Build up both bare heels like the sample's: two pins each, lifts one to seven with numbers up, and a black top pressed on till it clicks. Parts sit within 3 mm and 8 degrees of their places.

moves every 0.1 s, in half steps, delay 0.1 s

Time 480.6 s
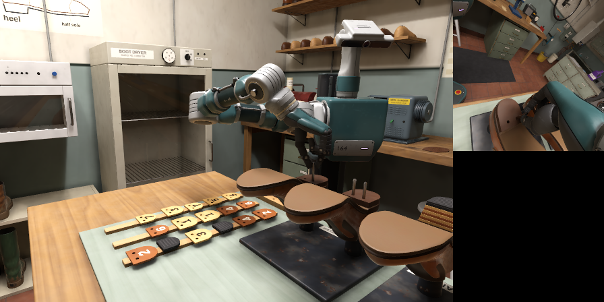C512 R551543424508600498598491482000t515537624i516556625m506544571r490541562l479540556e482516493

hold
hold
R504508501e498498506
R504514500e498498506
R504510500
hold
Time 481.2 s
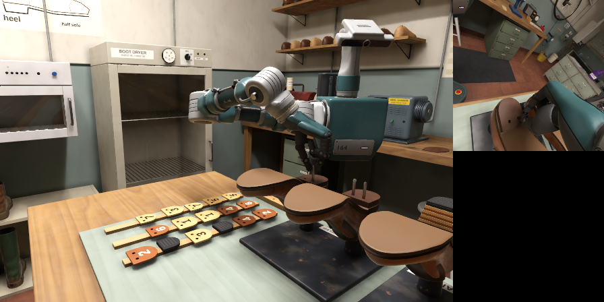C512 R551545424508600498598491482000t515537624i516556625m506544571r490541562l479540556e482516493

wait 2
Rt500501500i500499500
Rt500501500i500499500
Rt500499500i500501500
Rt500498500i500502500
Rt500497500i500503500
Rt500497500i499503500
Rt500497500i499504500m500500501r500500501l500500501
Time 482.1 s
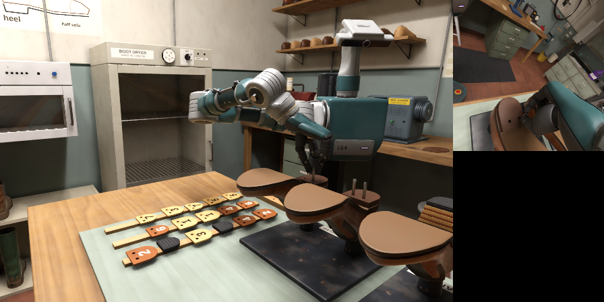C512 R551546424508600498598491482000t515535624i516557626m506544571r490541562l479540556e482516493

Rm500500502r500500502l500500502
hold
Rt500499500m500500502r500500502
R501488503i500501500l500500501
R501470503
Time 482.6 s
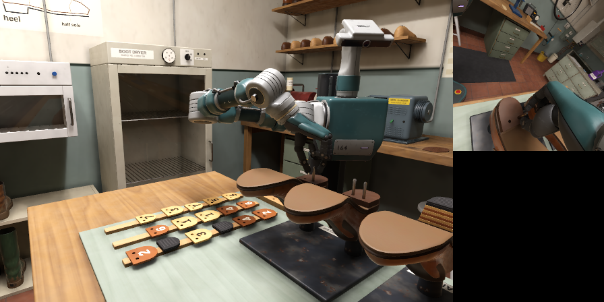C512 R551546424508600498598491482005t515532624i515561625m506544574r490541565l479540558e482516493

R498460518r500500501l500499501
R490464545501500503500
R479476573
R472490592500500504500
R472504598500500504500
